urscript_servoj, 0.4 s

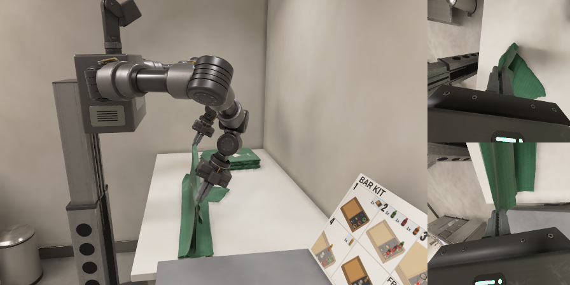R joints 96 39 -129 110 -67 20 -115, 351 -322 1019, -49 -1 -87, 87 1 -49, 4. L joints 95 38 -125 109 -69 21 68, 358 305 1023, -49 -1 -87, 87 1 -49, 5. Torso joints 914. Base. Camera 315 -1234 1470, 9 96 -27, 100 -10 -2
servoj([1.6725, 0.6832, -2.2437, 1.9245, -1.1772, 0.3416, -2.0033]) # right
rq_move(246) # right
servoj([1.6541, 0.6591, -2.1903, 1.9072, -1.1984, 0.3619, 1.1786]) # left
rq_move(244) # left
set_torso([0.914])
set_base([0.000, 0.000, 0.0000])

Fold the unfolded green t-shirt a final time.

servoj([1.6068, 0.6125, -2.2534, 1.7378, -1.1754, 0.3902, -2.1087]) # right
rq_move(252) # right
servoj([1.6081, 0.5688, -2.2446, 1.6982, -1.1714, 0.4330, 1.0612]) # left
rq_move(240) # left
set_base([0.000, 0.000, -0.0002])
